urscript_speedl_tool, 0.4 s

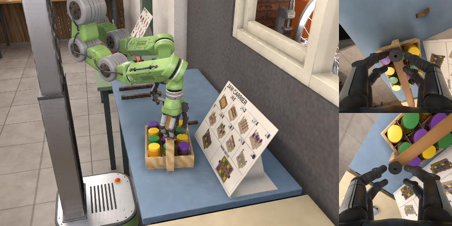R 13 658 1045, 0 100 0, 55 0 84, 37, tips 19 -26 146, 18 27 146, -18 26 147, -18 -26 146. L -25 658 1308, -1 100 0, 97 1 -23, 37, tips 18 27 147, 18 -26 147, -18 -26 146, -18 26 146. Base. Camera 841, 0 48 88, 100 1 0

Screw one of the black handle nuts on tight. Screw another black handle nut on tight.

speedl(in_tool([0.016, 0.035, 0.001, 0.01, 0.00, -2.17]), a=5) # right
rq_move(181) # right
set_thumb([0.000, 0.000, 0.000]) # right
set_index([0.000, 0.000, 0.000]) # right
set_middle([0.000, 0.000, 0.000]) # right
set_ring([0.000, 0.000, 0.000]) # right
speedl(in_tool([0.016, 0.034, 0.000, -0.01, 0.00, -2.17]), a=5) # left
rq_move(181) # left
set_thumb([0.000, 0.000, 0.000]) # left
set_index([0.000, 0.000, 0.000]) # left
set_middle([0.000, 0.000, 0.000]) # left
set_ring([0.000, 0.000, 0.000]) # left
set_base([0.000, 0.000, 0.000])
